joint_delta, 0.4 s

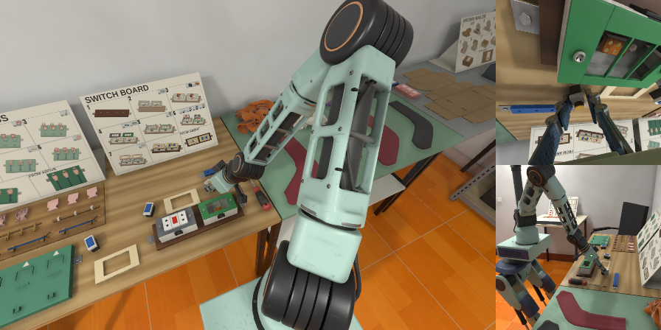R joints 44 46 39 138 -2 -22 -49, 482 47 29, 52 30 -80, -50 87 0, 31. Torso joints 334. Base. Camera -8 105 687, 60 -25 -76, -38 -93 0

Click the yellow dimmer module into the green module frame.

R515454525507514537523524 B500500500
